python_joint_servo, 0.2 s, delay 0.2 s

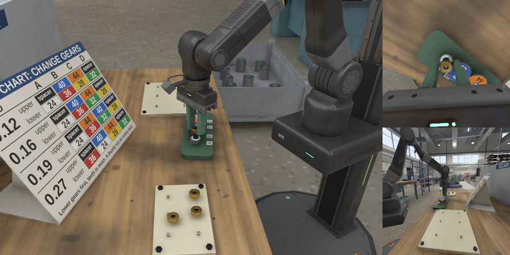R joints -1 33 92 0 55 170, 522 -59 68, 0 0 -100, 20 -98 0, 30. Torso joints 393. Camera 924 622 529, -43 -75 -50, -87 49 0
arm.servo_j([-0.015, 0.583, 1.601, -0.002, 0.958, 2.961])
arm.gripper.move(0.030)
torso.move(0.393)

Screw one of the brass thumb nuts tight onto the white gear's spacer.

arm.servo_j([-0.014, 0.583, 1.601, -0.002, 0.960, 2.956])
arm.gripper.move(0.039)
